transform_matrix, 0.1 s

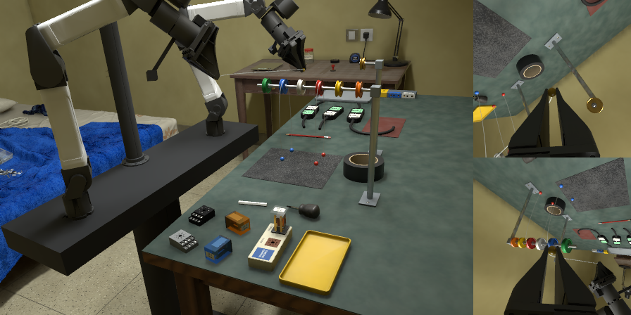R 321 -18 360, 53 52 -67, -80 57 -19, 11. L 351 424 282, 68 1 -73, 41 82 39, 10. Camera 919 -815 576, -52 75 -40, 84 54 -8
right matrix: -0.285 -0.797 0.532 0.321 -0.638 0.572 0.516 -0.018 -0.715 -0.193 -0.672 0.360; gripper: 0.011
left matrix: -0.604 0.410 0.684 0.351 0.567 0.823 0.007 0.424 -0.560 0.392 -0.730 0.282; gripper: 0.010

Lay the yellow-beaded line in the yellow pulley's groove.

right matrix: -0.250 -0.796 0.551 0.361 -0.628 0.567 0.533 -0.029 -0.737 -0.213 -0.641 0.368; gripper: 0.008
left matrix: -0.555 0.400 0.729 0.381 0.596 0.803 0.013 0.415 -0.580 0.442 -0.685 0.299; gripper: 0.007
